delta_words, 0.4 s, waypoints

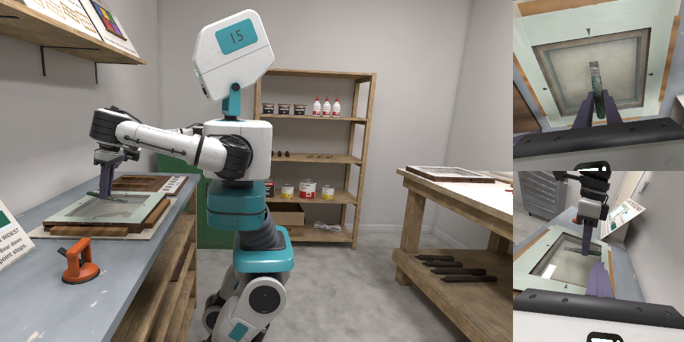R -567 271 1171, -8 42 -90, -97 -24 -3, 0. L -527 332 1046, -16 99 -1, 5 0 -100, 22. Base. Camera 412, 1 21 98, 100 -4 0

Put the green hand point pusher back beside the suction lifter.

R right 18 up 20 away 22 tipaway 6 cw 10 tipright 6 open 43 L right 28 up 22 near 68 tipaway 0 close 22 B499500500
